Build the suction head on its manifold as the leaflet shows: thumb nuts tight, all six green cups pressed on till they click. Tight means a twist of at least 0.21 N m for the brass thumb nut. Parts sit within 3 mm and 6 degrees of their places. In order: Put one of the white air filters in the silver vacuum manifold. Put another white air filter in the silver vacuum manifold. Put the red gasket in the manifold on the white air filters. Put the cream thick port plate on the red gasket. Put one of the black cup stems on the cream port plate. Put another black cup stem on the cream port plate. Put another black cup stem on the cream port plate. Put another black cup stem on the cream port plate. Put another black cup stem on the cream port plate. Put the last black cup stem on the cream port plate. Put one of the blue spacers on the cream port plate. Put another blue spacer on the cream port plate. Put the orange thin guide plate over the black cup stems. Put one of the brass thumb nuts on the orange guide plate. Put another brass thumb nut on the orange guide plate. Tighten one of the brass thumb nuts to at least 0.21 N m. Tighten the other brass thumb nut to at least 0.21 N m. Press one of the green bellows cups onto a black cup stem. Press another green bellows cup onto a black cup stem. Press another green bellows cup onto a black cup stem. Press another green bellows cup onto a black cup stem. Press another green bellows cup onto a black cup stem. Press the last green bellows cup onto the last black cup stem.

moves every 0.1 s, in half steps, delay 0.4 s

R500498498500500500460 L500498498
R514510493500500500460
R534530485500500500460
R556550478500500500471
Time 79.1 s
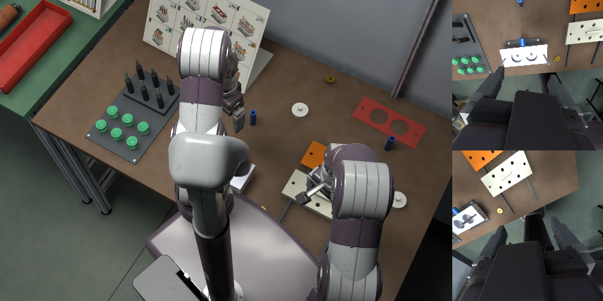C562 R553816382500600501566500425094e547702341 L492816445500600500566500425094e486701408

R572562473
R581568469
R581570467 L501498496
R581572467
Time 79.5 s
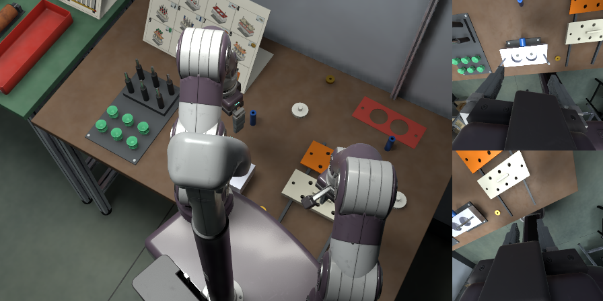C562 R557820381500600500566500425026e549704342 L492816445500600500566500425094e486701408

R581572469
R581570469
R581570467500500498500
R583570467
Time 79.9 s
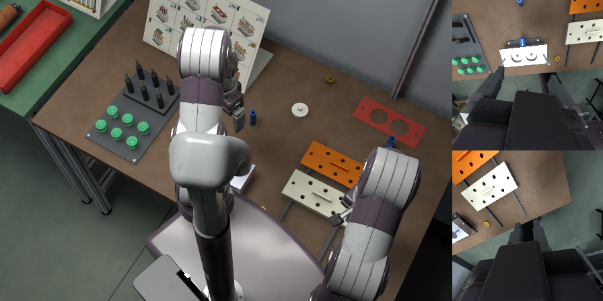C562 R574835375499600500566501425025e561712350 L492816445500600500566500425094e485701408

R583572467
R583572469
R581570469
R579568468
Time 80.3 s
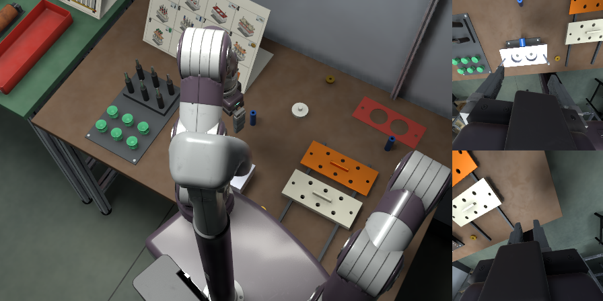C562 R594853368499600500566501425025e582728353 L492816445500600500566500425094e485701408

R576566470
R563554475
R547540482500500498500
R529522488
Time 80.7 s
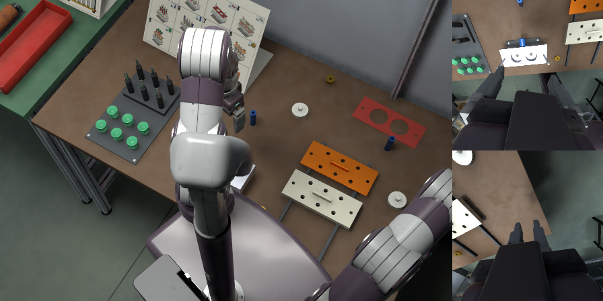C562 R611868362499600500566501425025e597743350 L492816445500600500566500425094e485701407

R512508494
hold
hold
hold
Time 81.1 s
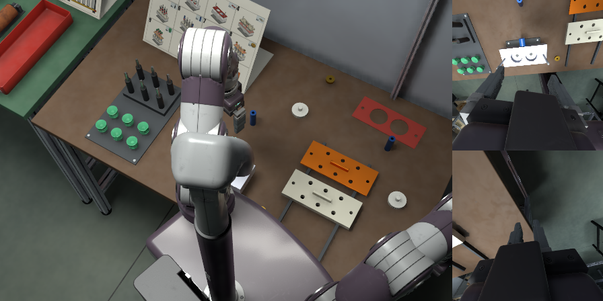C562 R621877358499600500566501425025e603752347 L492816445500600500566500425094e485701407

hold
hold
hold
R498498498
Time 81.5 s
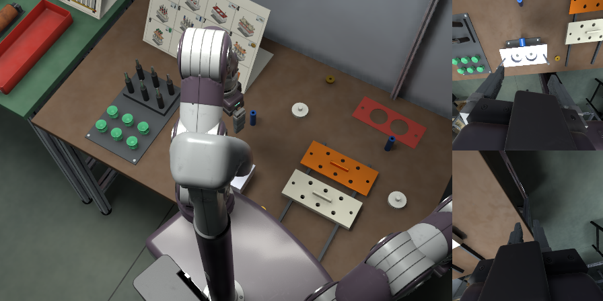C562 R622878358500600500566500425025e604753347 L492816445500600500566500425094e485701407

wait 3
B503501505
B510505519
B518509537
B525513552
B530515561
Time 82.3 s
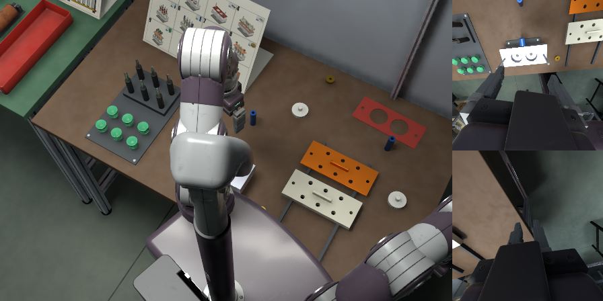C562 R622877358500600500566500425025e604753347 L492816445500600500566500425094e485701408

B531516562
B528514556
B522511545
B513507528
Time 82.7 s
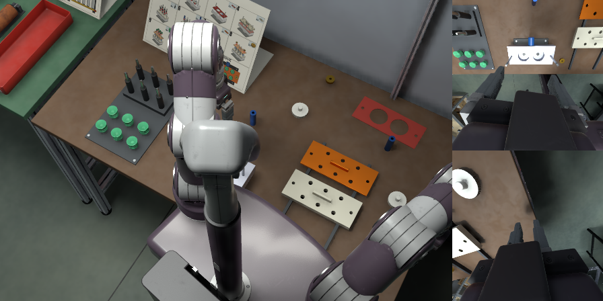C562 R621877380500600501575500434025e605753364 L482816451500600501574501433094e481701413

hold
hold
hold
hold
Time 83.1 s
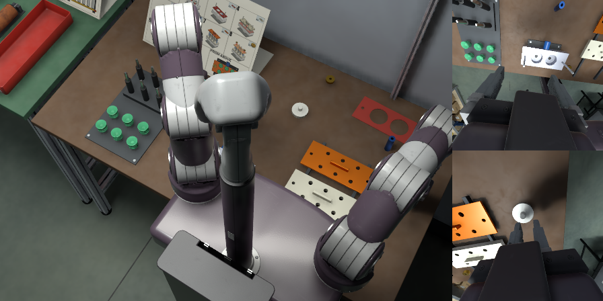C562 R617878411500600500584500446025e603753393 L468817460500600500584500445094e472701421

hold
hold
hold
hold
